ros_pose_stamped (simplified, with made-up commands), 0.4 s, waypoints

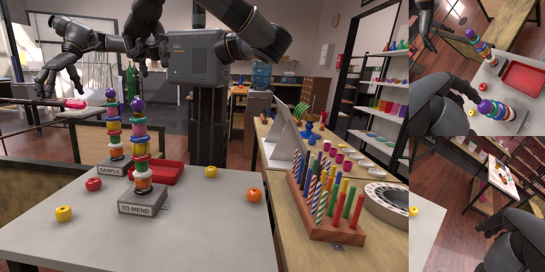R 552 -250 308, 0 0 -100, 100 0 0, 96, tips 17 -13 122, 29 106 123, 6 107 125, -18 107 121. L 581 150 401, 8 27 -96, 13 95 28, 43, tips 17 -6 123, 27 -87 125, 6 -44 75, -13 -40 67. Camera 1005 491 401, -86 -40 -31, -43 90 3
right_pose: {position: {x: 0.5520, y: -0.2496, z: 0.3077}, orientation: {x: -0.707, y: -0.707, z: 0.000, w: 0.000}}
right_gripper: {position: 0.0960}
right_thumb: {thumb_x: 0.0168, thumb_y: -0.0127, thumb_z: 0.1219}
right_index: {index_x: 0.0291, index_y: 0.1060, index_z: 0.1235}
right_middle: {middle_x: 0.0056, middle_y: 0.1070, middle_z: 0.1246}
right_ring: {ring_x: -0.0180, ring_y: 0.1068, ring_z: 0.1211}
left_pose: {position: {x: 0.5807, y: 0.1499, z: 0.4014}, orientation: {x: 0.069, y: 0.987, z: 0.139, w: 0.031}}
left_gripper: {position: 0.0427}
left_thumb: {thumb_x: 0.0168, thumb_y: -0.0059, thumb_z: 0.1234}
left_index: {index_x: 0.0272, index_y: -0.0865, index_z: 0.1252}
left_middle: {middle_x: 0.0056, middle_y: -0.0437, middle_z: 0.0749}
left_ring: {ring_x: -0.0131, ring_y: -0.0403, ring_z: 0.0665}

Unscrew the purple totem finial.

right_pose: {position: {x: 0.5519, y: -0.2494, z: 0.3080}, orientation: {x: -0.707, y: -0.708, z: 0.000, w: 0.000}}
left_pose: {position: {x: 0.5820, y: 0.1333, z: 0.4045}, orientation: {x: 0.301, y: 0.937, z: 0.160, w: 0.083}}
left_gripper: {position: 0.0421}
left_thumb: {thumb_x: 0.0170, thumb_y: -0.0064, thumb_z: 0.1233}
left_index: {index_x: 0.0273, index_y: -0.0869, index_z: 0.1250}
left_middle: {middle_x: 0.0056, middle_y: -0.0438, middle_z: 0.0754}
left_ring: {ring_x: -0.0131, ring_y: -0.0410, ring_z: 0.0666}
